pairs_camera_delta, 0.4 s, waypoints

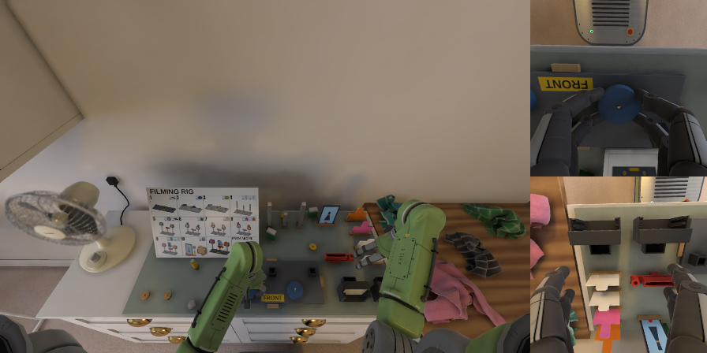R 383 282 675, 0 71 70, -100 0 0, 126, tips 18 -74 147, 18 74 147, -18 74 147, -18 -74 147. L -52 396 715, 0 72 70, -100 -1 1, 37, tips 18 27 146, 18 -26 146, -18 -26 146, -18 26 146. Base. Camera 830, 0 -72 -70

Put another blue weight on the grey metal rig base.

R: position x=+0 y=+0 z=-1 rotation rx=-0.2 ry=+0.1 rz=-0.1 index index_x=+0 index_y=+0 index_z=+0 middle middle_x=+0 middle_y=+0 middle_z=+0 ring ring_x=+0 ring_y=+0 ring_z=+0 | L: position x=+0 y=+10 z=+9 rotation rx=+0.0 ry=-0.3 rz=+0.0 grip=-15 thumb thumb_x=+0 thumb_y=-11 thumb_z=-4 index index_x=-1 index_y=+15 index_z=-5 middle middle_x=-1 middle_y=+15 middle_z=-5 ring ring_x=-1 ring_y=-16 ring_z=-5 | base forward=-1 left=+0 turn_left=+0.0
